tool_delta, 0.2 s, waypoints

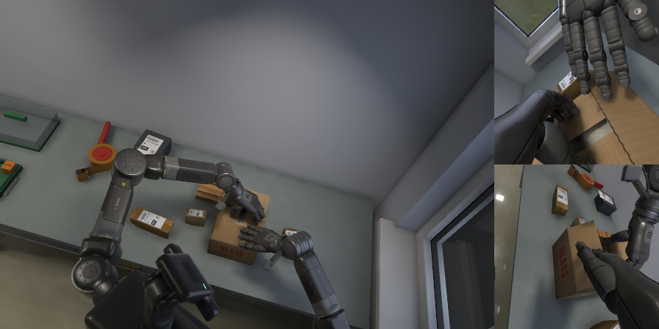R 246 1228 600, 6 100 -6, -67 8 74, 28, tips 56 103 75, 26 139 102, 5 154 102, -21 148 93, -40 121 87. L 196 1259 759, 0 100 0, -97 0 23, 68, tips 15 -5 124, 21 -88 125, 4 -89 125, -12 -89 122, -27 -91 109. Base. Camera 1387, 13 77 62, 99 -16 0

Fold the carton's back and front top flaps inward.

R501500500501500500501t501500500i501505494m499499501r504495505l500502498 L494502467500500499501t499501500i500500500m500500501r500500500l500500500 B500501500
